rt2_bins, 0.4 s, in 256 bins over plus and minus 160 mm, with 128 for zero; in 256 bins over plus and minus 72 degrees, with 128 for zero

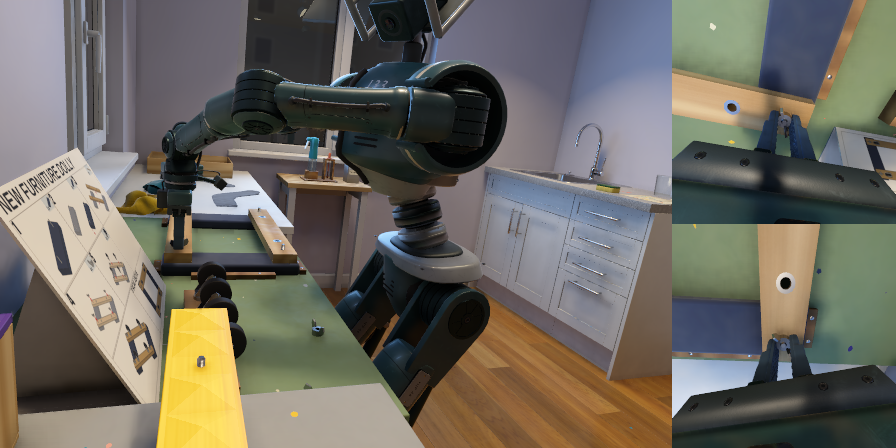R 453 -526 63, 0 0 -100, 97 26 0, 17. L 458 -133 64, 0 1 -100, 2 100 1, 17. Base. Camera 464 878 370, -33 -92 -23, -94 31 11

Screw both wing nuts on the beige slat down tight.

0 134 126 128 128 128 128 230 133 126 128 128 128 128 230 128 128 128
